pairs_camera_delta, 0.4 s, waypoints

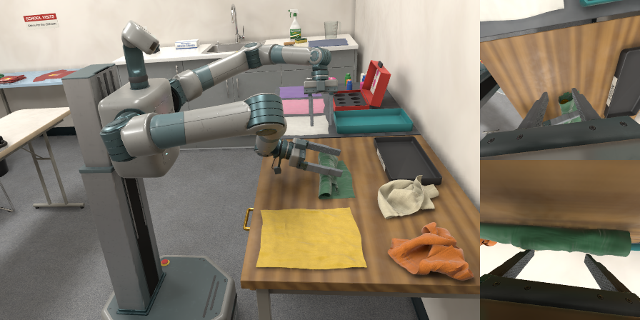R 340 8 1383, 97 23 -5, 17 -51 84, 128. L 322 -147 1574, 3 100 6, 99 -2 -16, 60. Base. Camera 1497, -9 -90 -42

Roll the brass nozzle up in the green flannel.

R: position x=-15 y=+0 z=+9 rotation rx=-0.1 ry=+0.7 rz=+0.3 | L: position x=+0 y=+0 z=+0 rotation rx=+0.3 ry=-0.1 rz=+0.0 | base forward=+0 left=+0 turn_left=+0.0
